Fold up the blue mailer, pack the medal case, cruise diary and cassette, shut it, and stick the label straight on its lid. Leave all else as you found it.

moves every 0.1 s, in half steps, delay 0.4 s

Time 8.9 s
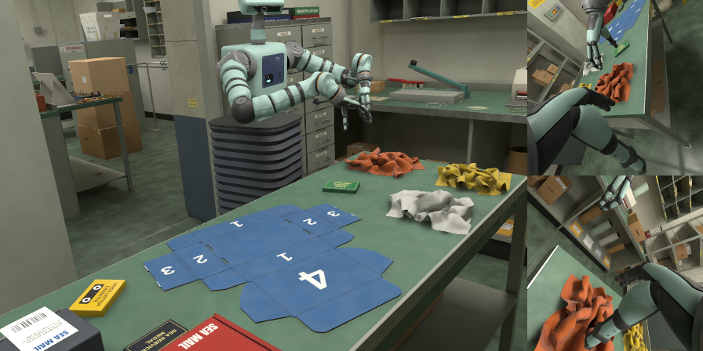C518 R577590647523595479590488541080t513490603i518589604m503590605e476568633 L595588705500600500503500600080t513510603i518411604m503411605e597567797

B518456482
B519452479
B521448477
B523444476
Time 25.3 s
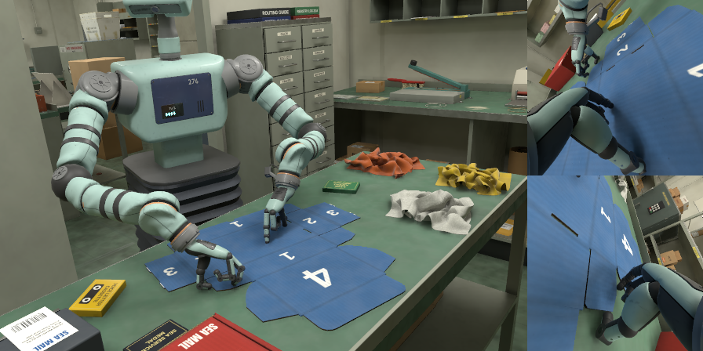C518 R469626450511595471599489500025t512513590i513565592m505536562e380579499 L498623507500600499547501588060t512511602i513412604m505464562e532585597

R507498504509500487500 Lt501495501
R505494503517500474500t506503499 Li503513503
R502490501520500469500
R502486501520500469500t507504499
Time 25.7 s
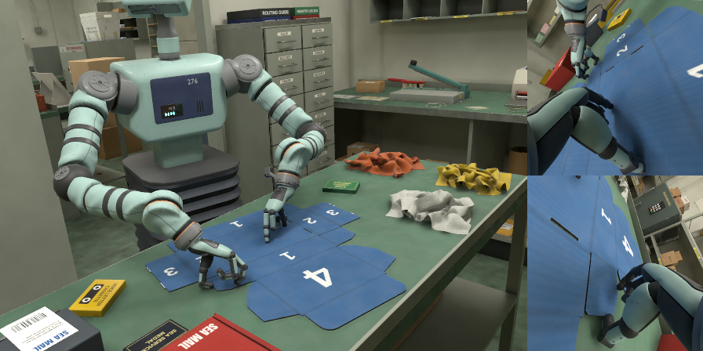C518 R470626451511595470599489500026t510512591i513565592m505536562e381579500 L498623507500600499547501588060t512511602i512413604m505464562e532585597

R505480503520500469500t507504499
R506476505518500470500t507504498
R506482507513502480500
Rt506503499 Li503511502
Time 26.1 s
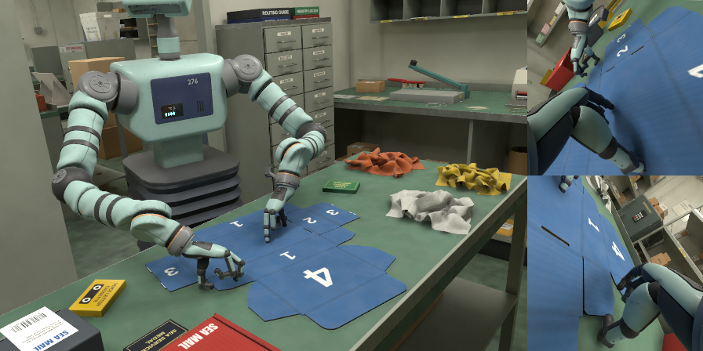C518 R470624451527594482596472498026t510512591i513565592m505536562e380581501 L498623507500600499547501588059t513511602i512415605m505464562e532585597

hold
R507498504t506501500
hold
hold
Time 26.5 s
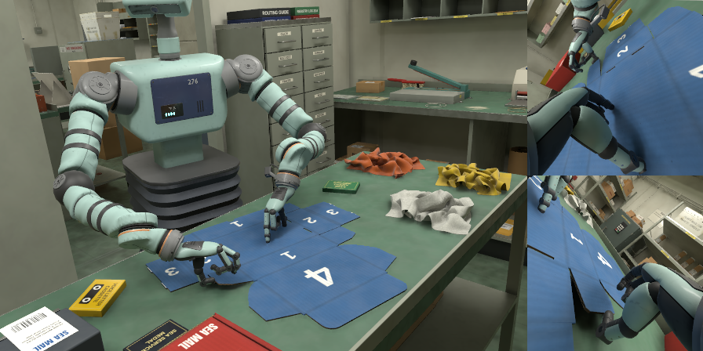C518 R470621451543590492590456493024t513514590i513565592m505536562e379584503 L498623507500600499547501588058t513511602i512416605m505464562e532586597

Rt505500500
Li503510502
R508496506500500500500t504500500
R511484509
R516466512 Lt499495501
R526456517499498498500
R534456523499496498500
